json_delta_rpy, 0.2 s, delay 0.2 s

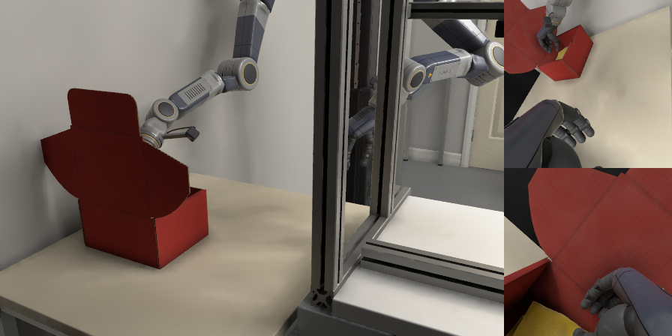R 724 -187 111, 38 7 -92, 91 17 39, 26, tips 15 27 124, 21 67 125, 4 68 125, -12 67 122, -28 69 109. L 345 173 143, 0 0 -100, -67 74 0, 39, tips 14 -20 124, 21 -74 125, 4 -74 125, -13 -74 122, -28 -77 109. Base. Camera 1452 559 549, -81 -49 -34, -51 86 -3

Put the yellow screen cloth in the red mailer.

{"right": {"position": {"x": -2.4, "y": 0.2, "z": 8.7}, "rotation": {"roll": -0.1, "pitch": 0.7, "yaw": -0.4}, "grip": 0.26}}
